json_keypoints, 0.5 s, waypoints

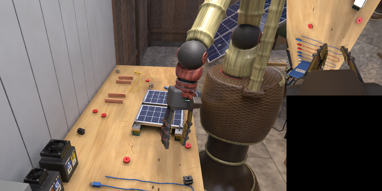R 229 590 136, 7 19 -98, -82 -55 -16, 51. Base. Camera 136 1117 584, 32 -82 -47, -93 -36 -1
{"arm": {"points": [220.1, 567.7, 253.6, 257.7, 609.6, 141.8, 199.7, 570.3, 130.2]}, "base": [0.0, 0.0, 0.000]}

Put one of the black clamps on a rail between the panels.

{"arm": {"points": [166.4, 630.3, 194.1, 196.5, 649.4, 74.2, 136.8, 611.2, 74.0]}, "base": [0.2, 0.2, 0.000]}
